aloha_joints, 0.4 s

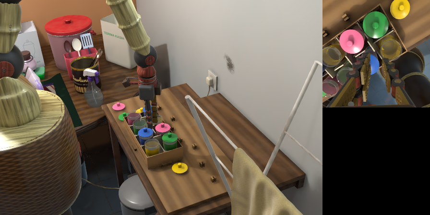R joints -12 17 47 97 1 19 34, 481 97 188, 0 0 -100, -39 -92 0, 23. Torso joints 418. Base. Camera 253 -1131 1085, 18 81 -56, 97 -25 -5
[-0.205, 0.292, 0.822, 1.696, 0.018, 0.328, 0.591, 0.17, 0.418, 0.000, 0.000, 0.000]

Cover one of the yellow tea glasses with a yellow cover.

[-0.005, 0.442, 0.793, 1.544, 0.006, 0.360, 0.311, 0.22, 0.418, 0.000, 0.000, 0.000]
